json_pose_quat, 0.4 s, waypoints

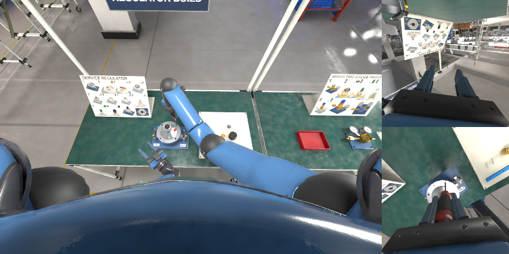R 531 105 236, 0 0 -100, -42 -91 0, 30. L 347 258 176, 65 76 3, -75 63 22, 49. Base. Camera 93 1 942, 45 1 -89, 2 -100 0
{"right": {"position": [0.531, 0.105, 0.236], "rotation": [0.001, -0.976, 0.216, 0.000], "gripper": 0.030}, "left": {"position": [0.347, 0.258, 0.176], "rotation": [0.615, -0.222, 0.660, 0.372], "gripper": 0.049}, "base": [0.000, 0.000, 0.000]}

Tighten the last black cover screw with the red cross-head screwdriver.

{"right": {"position": [0.531, 0.106, 0.231], "rotation": [-0.001, -0.871, 0.491, 0.001], "gripper": 0.001}, "left": {"position": [0.346, 0.257, 0.176], "rotation": [0.616, -0.222, 0.658, 0.372]}, "base": [0.000, 0.000, -0.001]}
